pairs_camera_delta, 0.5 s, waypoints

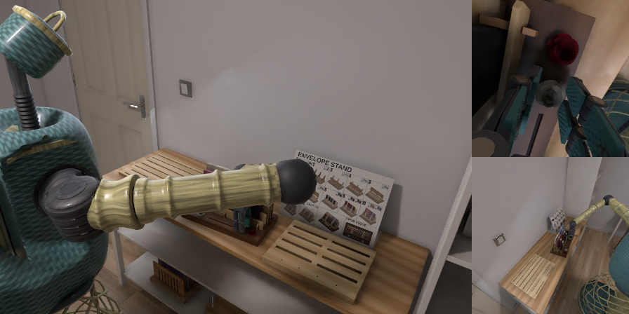R 23 275 1447, -3 89 45, -50 38 -78, 31. Base. Camera 1744, 3 -89 -45

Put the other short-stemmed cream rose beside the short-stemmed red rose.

position x=-1 y=+12 z=+5 rotation rx=-0.1 ry=+0.0 rz=+0.0 grip=-5 | base forward=+0 left=+0 turn_left=+0.0
